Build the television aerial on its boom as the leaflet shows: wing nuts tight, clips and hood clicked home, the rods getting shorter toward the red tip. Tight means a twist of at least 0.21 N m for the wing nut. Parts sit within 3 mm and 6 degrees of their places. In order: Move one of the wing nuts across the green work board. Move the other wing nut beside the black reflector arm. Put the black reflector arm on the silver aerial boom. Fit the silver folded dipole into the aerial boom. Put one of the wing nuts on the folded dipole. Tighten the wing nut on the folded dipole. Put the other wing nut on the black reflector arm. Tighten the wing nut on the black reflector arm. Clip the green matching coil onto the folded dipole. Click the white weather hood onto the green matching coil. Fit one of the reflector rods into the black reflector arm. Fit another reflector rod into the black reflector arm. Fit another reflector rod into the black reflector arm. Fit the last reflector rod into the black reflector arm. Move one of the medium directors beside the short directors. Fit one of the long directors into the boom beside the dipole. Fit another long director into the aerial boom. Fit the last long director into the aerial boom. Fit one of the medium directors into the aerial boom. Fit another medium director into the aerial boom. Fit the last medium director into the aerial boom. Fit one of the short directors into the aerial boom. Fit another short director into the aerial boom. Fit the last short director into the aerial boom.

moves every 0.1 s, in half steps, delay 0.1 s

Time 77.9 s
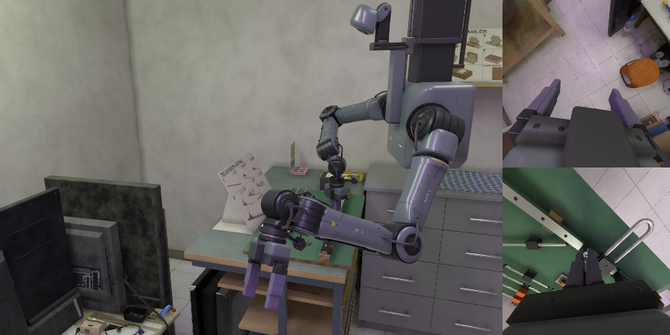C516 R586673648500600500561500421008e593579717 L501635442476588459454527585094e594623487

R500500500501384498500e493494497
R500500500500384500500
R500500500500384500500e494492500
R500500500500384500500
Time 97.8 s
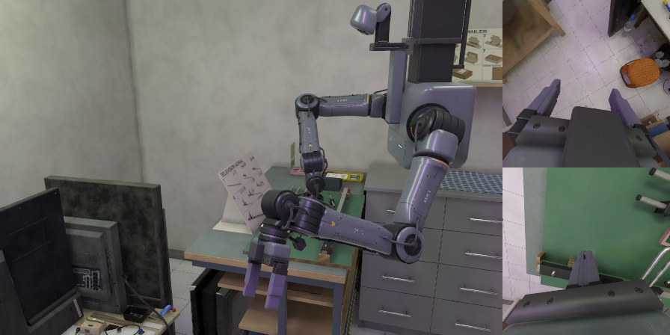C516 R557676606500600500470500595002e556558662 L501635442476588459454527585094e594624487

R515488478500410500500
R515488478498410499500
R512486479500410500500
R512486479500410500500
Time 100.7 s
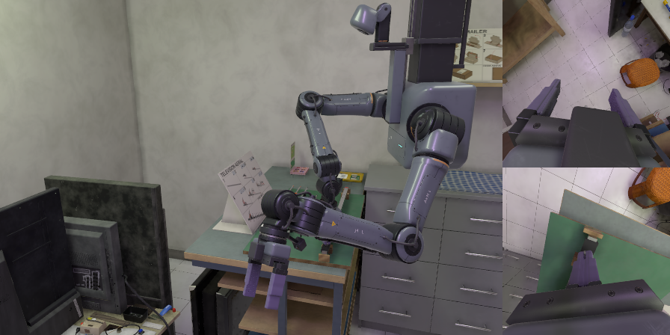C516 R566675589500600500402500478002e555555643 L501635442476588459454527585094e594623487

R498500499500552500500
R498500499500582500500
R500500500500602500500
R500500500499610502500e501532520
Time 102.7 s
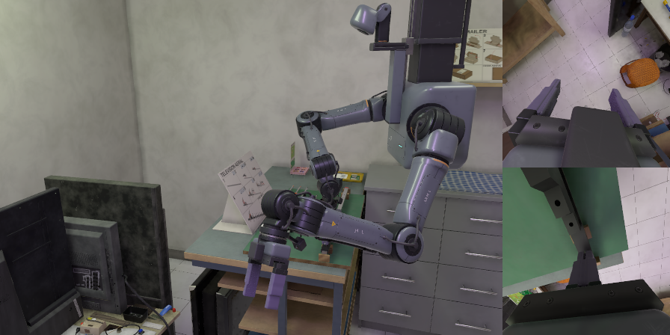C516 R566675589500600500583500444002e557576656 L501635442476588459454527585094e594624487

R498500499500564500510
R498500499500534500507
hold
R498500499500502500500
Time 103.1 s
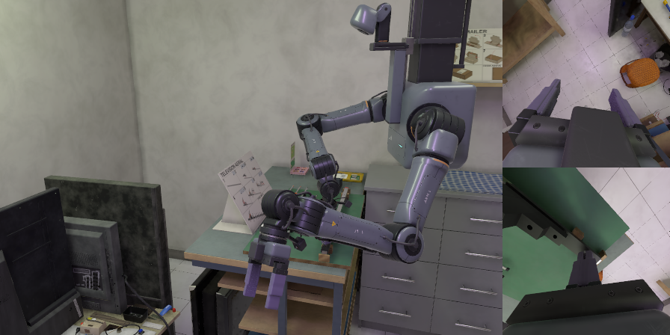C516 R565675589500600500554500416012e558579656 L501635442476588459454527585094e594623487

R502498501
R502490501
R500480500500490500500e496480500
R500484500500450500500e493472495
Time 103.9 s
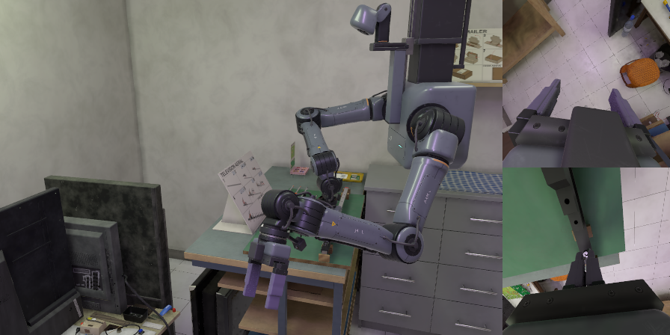C516 R565672589500600500596500471008e556572655 L501635442476588459454527585094e594624487

R500500500498384499500
R498500499500384500500
R500500500500384500500e497462475
R501498498500382500500
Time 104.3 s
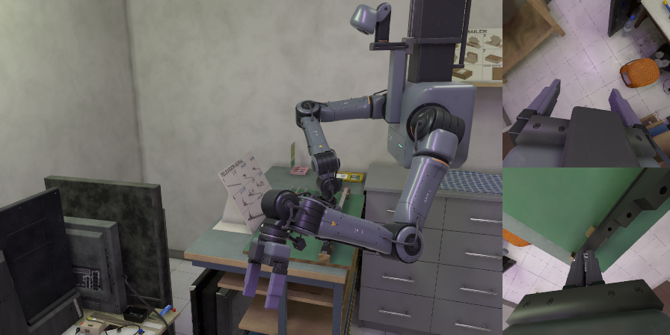C516 R566672589500600500576500566008e555562650 L501635442476588459454527585094e594624487

R500498500500382500500
R500500500498384499500e501464481
R500502500498384499500 Le502496501
R500500500500384500500
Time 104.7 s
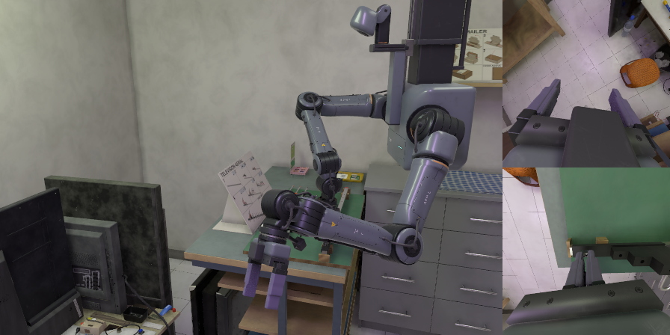C516 R566672589500600500507500600008e555556646 L501635442476588459454527585094e593624487

R500502500500392500500
R500512500500434500500
R500516500500484500500e498522506
R500512500500542500500e495546530
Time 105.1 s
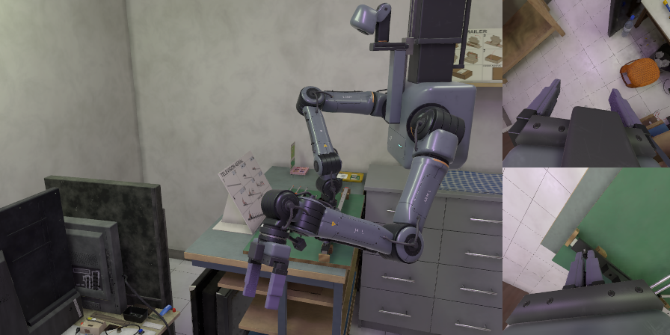C516 R566674589500600500448500585008e555553641 L501635442476588459454527585094e594624487

R500504500500588500500e496544533
R500500500500606500500
R500500500500610500497
R500502500500608500500
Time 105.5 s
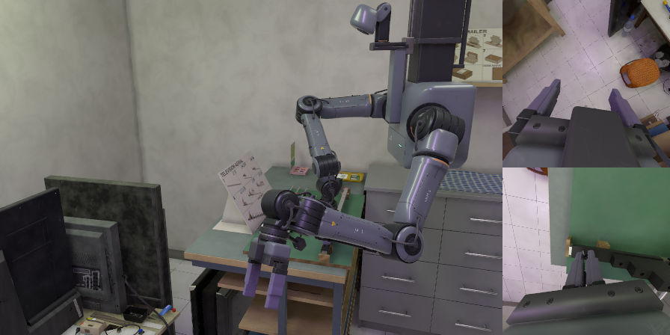C516 R566675589500600500509500600009e555560647 L501635442476588459454526585094e594623487

R500502500500608500500e502532516
R500500500500608500500
R500500500500608500506
R500500500500608500500e504524512
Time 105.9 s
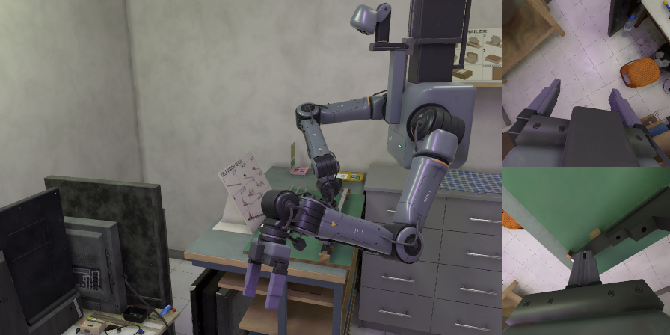C516 R566675589500600500586500552003e556570653 L501635442476588459454526585094e594624487

R500500500500608500500e503516503
R500500500500608500500
R500500500500608500500
R500500500500610500500e507528509
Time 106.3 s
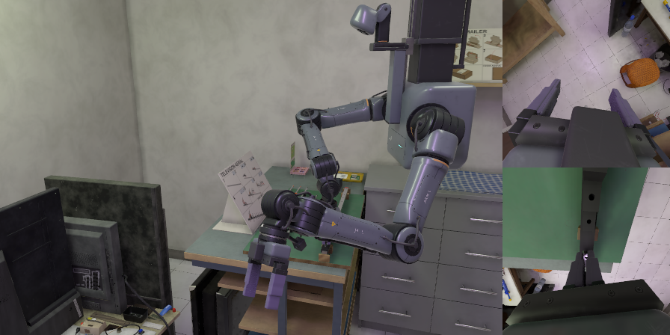C516 R566675589500600500598500482008e556573655 L501635442476588459454526585094e594624487

R500502500500610500500e504516506
R500502500500608500500
R500500500500600500500e505522509
R500500500500562500500
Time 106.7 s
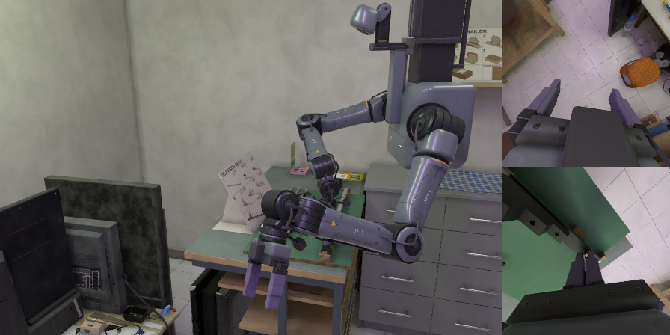C516 R566675589500600500553500415008e558579656 L501635442476588459454527585094e594623487

hold
R500500500500504500500
hold
hold
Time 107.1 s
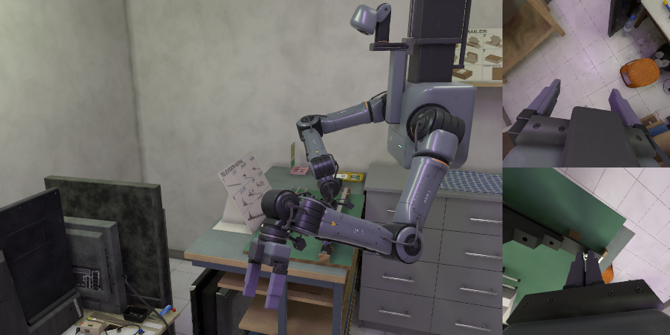C516 R566675589500600500536500407008e558580657 L501635442476588459454527585094e594624487

R500490500500476500500e494478498
R500480500500450500500e487448489
R498484499500420500500e488448487
R500496500501396498500e492462486
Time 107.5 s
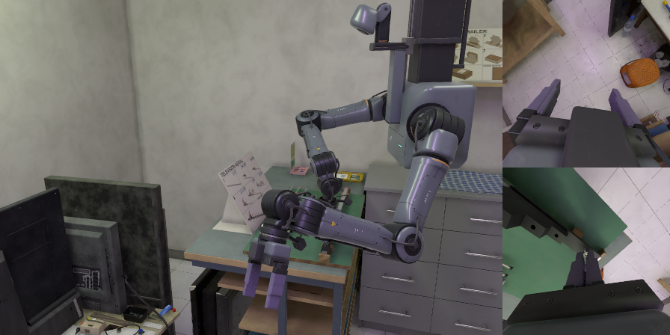C516 R565672589499600500567500426008e556572655 L501635442476588459454527585094e594624487

R502500501501388498500
R500500500500384500500
R498500499500384500500
R500500500500384500500
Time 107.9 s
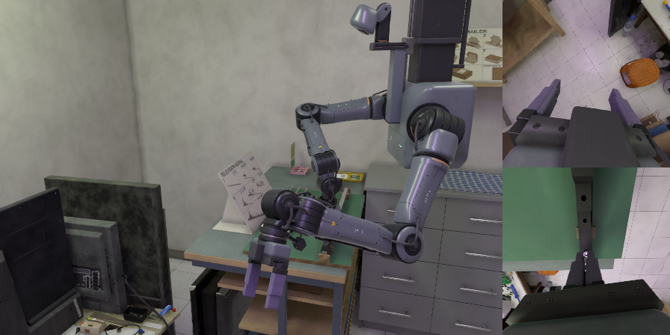C516 R566672589500600500600500494008e556568653 L501635442476588459454527585094e594623487

R500500500500384500500
R500498500500384500500e498464482
R500500500500384500500
R500500500500382500500e500462478
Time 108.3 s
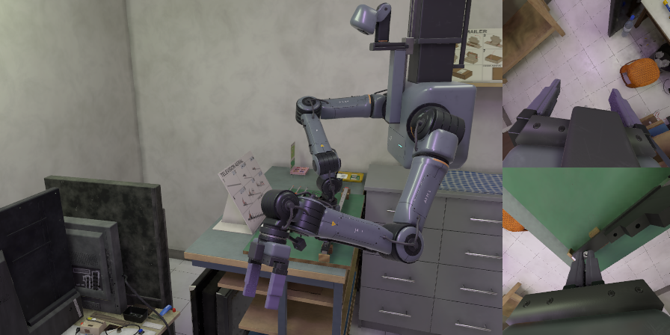C516 R565672589500600500559500581008e555559648 L501635442476588459454527585094e594623487

R500500500501384498500
R500500500500384500500e503458469
R500500500498384499500
R500502500500392500500e502490490
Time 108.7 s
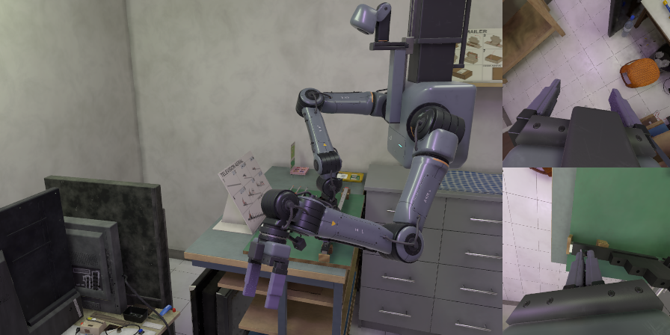C516 R566672589500600500484500599008e555552643 L501634442476588459454527585094e594623487

R500512500500434500500e499518504
R500516500500486500500e497530514
R500512500500542500500e496534520
R500504500500588500500e497534525
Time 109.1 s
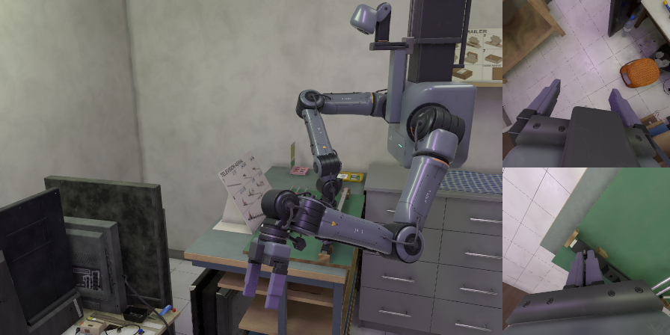C516 R566675589500600500452500588008e555554642 L501635442476588459454527585094e594623487

R499500502500606500500
R500500500500608500500
R500500500500608500500
R500502500500608500500e502530516
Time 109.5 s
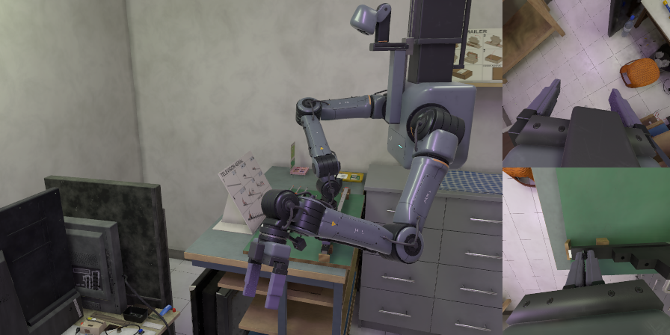C516 R566675589500600500530500596008e555562648 L501635442476588459454526585094e594624487

R500502500500608500500
R500500500500608500500
R500500500500608500500e504528512
R500500500500608500500e503518503
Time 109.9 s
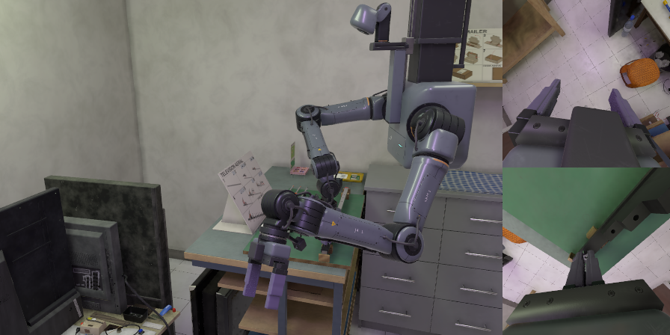C516 R566675589500600500594500533008e556571653 L501635442476588459454526585094e594624487

R500500500500608500500
R500500500500608500500
R500502500500610500500e506528511
R500502500500608500500e503514508
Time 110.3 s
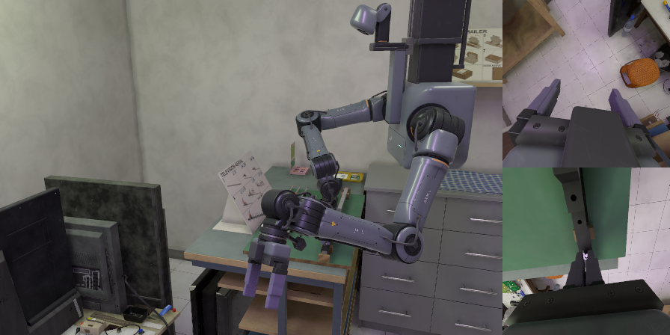C516 R566675589500600500592500462008e557575655 L501635442476588459454527585094e594624487

R500502500500608500500
R500498500500598500500e505520509
R500490500498540499500e499492504
R498482499500474500500e489456489
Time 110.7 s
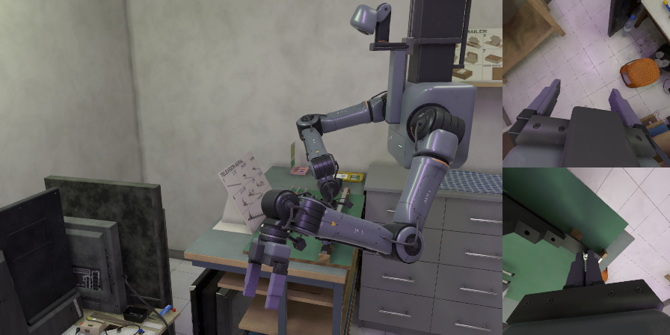C516 R566675589500600500543500410008e558579657 L501635442476588459454527585094e594624487

R498486499500424500500e488448480
R501494498501396498500e492460488
R502498501501386498500
R502500501500384500500
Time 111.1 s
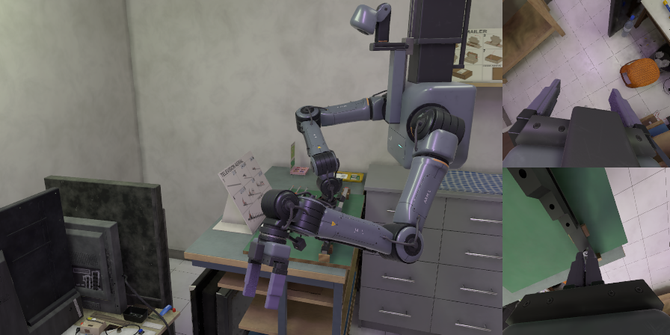C516 R566672589500600500587500451008e556570654 L501635442476588459454527585094e594624487

R500500500500384500500
R500500500500384500500
R500500500500384500500
R500500500500384500500e499464480 Le499500502
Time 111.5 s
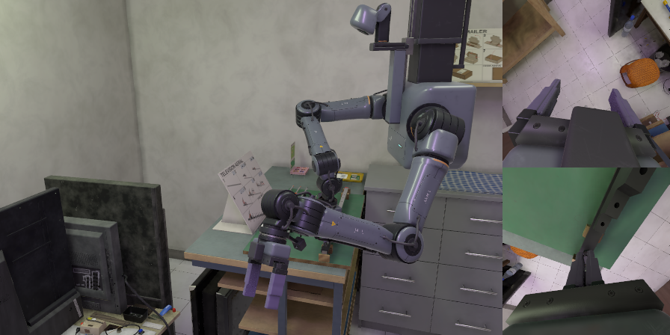C516 R566672589500600500588500548008e555563650 L501635442476588459454527585094e594624487

R500500500500384500500
R500500500500384500500
R500500500500384500500e502460473
R498500499500384500500
